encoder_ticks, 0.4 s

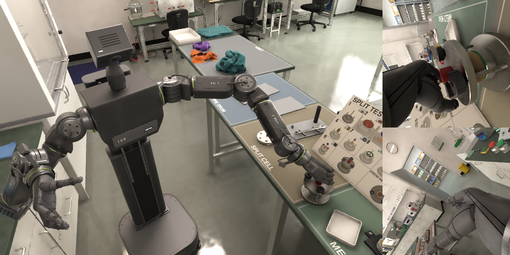R joints 16 54 19 141 49 -67 132, 476 -271 409, 69 73 4, 71 -65 -27, 81, tips 13 -10 103, 18 89 104, 3 90 105, -11 90 102, -24 88 86. L joints 90 60 -121 73 15 -32 35, 648 536 88, 30 76 -57, -93 37 0, 20, tips 13 -17 105, 13 -62 105, 5 -36 62, -8 -33 55, -18 -32 50. Torso joints 741. Base. Camera 936 -198 852, -70 39 -60, 54 84 -8
2232,2664,2261,3657,2602,1283,3551,81,13,-10,103,18,89,104,3,90,105,-11,90,102,-24,88,86,3076,2727,674,2877,2223,1685,2446,20,13,-17,105,13,-62,105,5,-36,62,-8,-33,55,-18,-32,50,741,0,0,2048

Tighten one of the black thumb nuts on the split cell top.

2224,2660,2263,3658,2599,1286,3548,81,13,-10,103,18,89,104,3,90,105,-11,90,102,-24,88,86,3067,2667,675,2839,2288,1567,2471,20,13,-17,105,13,-62,105,5,-36,62,-8,-34,55,-17,-32,50,744,0,0,2048
